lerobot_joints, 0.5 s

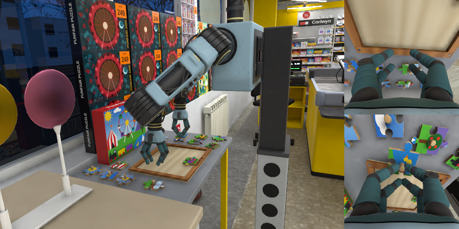R joints 81 49 -123 108 -106 49 52, 375 -184 73, -3 13 -99, -98 -22 0, 7, tips 19 -11 131, 19 12 131, -19 6 130, -19 -6 130. L joints 44 41 -83 109 -133 87 -106, 349 153 66, -2 14 -99, -100 -6 1, 32, tips 19 24 131, 19 -24 131, -19 -24 131, -19 24 131. Torso joints 793. Base. Camera -156 1012 518, 42 -87 -25, -90 -42 -5
{"right_j1.pos": 81.3, "right_j2.pos": 49.1, "right_j3.pos": -123.3, "right_j4.pos": 108.4, "right_j5.pos": -105.5, "right_j6.pos": 48.6, "right_j7.pos": 51.6, "right_grip.pos": 6, "right_thumb_x.pos": 18.6, "right_thumb_y.pos": -10.7, "right_thumb_z.pos": 130.7, "right_index_x.pos": 18.6, "right_index_y.pos": 12.2, "right_index_z.pos": 130.8, "right_middle_x.pos": -18.6, "right_middle_y.pos": 5.8, "right_middle_z.pos": 130.1, "right_ring_x.pos": -18.6, "right_ring_y.pos": -5.6, "right_ring_z.pos": 130.1, "left_j1.pos": 44.0, "left_j2.pos": 40.7, "left_j3.pos": -83.2, "left_j4.pos": 108.7, "left_j5.pos": -132.6, "left_j6.pos": 86.8, "left_j7.pos": -106.3, "left_grip.pos": 28, "left_thumb_x.pos": 18.5, "left_thumb_y.pos": 23.8, "left_thumb_z.pos": 130.9, "left_index_x.pos": 18.6, "left_index_y.pos": -23.9, "left_index_z.pos": 131.3, "left_middle_x.pos": -18.6, "left_middle_y.pos": -23.7, "left_middle_z.pos": 131.2, "left_ring_x.pos": -18.6, "left_ring_y.pos": 23.8, "left_ring_z.pos": 131.2, "t1.pos": 792.5, "forward.pos": 0.0, "left.pos": 0.0, "turn_left.pos": 0.0}

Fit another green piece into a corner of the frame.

{"right_j1.pos": 73.7, "right_j2.pos": 35.6, "right_j3.pos": -121.7, "right_j4.pos": 120.7, "right_j5.pos": -125.1, "right_j6.pos": 55.9, "right_j7.pos": 85.0, "right_grip.pos": 0, "right_thumb_x.pos": 18.6, "right_thumb_y.pos": -1.8, "right_thumb_z.pos": 126.9, "right_index_x.pos": 18.6, "right_index_y.pos": -0.7, "right_index_z.pos": 125.1, "right_middle_x.pos": -18.6, "right_middle_y.pos": -5.0, "right_middle_z.pos": 124.7, "right_ring_x.pos": -18.6, "right_ring_y.pos": 5.2, "right_ring_z.pos": 124.7, "left_j1.pos": 43.9, "left_j2.pos": 47.1, "left_j3.pos": -68.7, "left_j4.pos": 87.0, "left_j5.pos": -119.2, "left_j6.pos": 82.4, "left_j7.pos": -86.5, "left_grip.pos": 28, "left_thumb_x.pos": 18.5, "left_thumb_y.pos": 24.4, "left_thumb_z.pos": 130.8, "left_index_x.pos": 18.6, "left_index_y.pos": -23.7, "left_index_z.pos": 131.3, "left_middle_x.pos": -18.6, "left_middle_y.pos": -23.6, "left_middle_z.pos": 131.2, "left_ring_x.pos": -18.6, "left_ring_y.pos": 23.5, "left_ring_z.pos": 131.1, "t1.pos": 791.8, "forward.pos": -0.1, "left.pos": -0.1, "turn_left.pos": 0.0}
